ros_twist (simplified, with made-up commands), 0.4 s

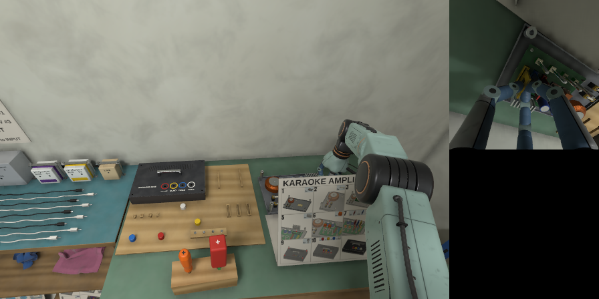R 640 -216 75, 0 8 -100, -6 99 8, 0, tips 0 -9 146, 6 5 145, -5 5 146. Base. Camera 55 209 762, 75 -1 -66, -2 -100 0

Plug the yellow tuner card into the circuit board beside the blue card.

twist: {linear: {x: 0.004, y: -0.004, z: -0.035}, angular: {x: -0.02, y: 0.00, z: -0.02}}
gripper: {position: 0.042}
thumb: {thumb_x: 0.000, thumb_y: 0.020, thumb_z: -0.023}
index: {index_x: -0.023, index_y: -0.015, index_z: -0.035}
middle: {middle_x: 0.020, middle_y: -0.012, middle_z: -0.035}
cmd_vel: {linear: {x: 0.000, y: 0.000}, angular: {z: 0.000}}
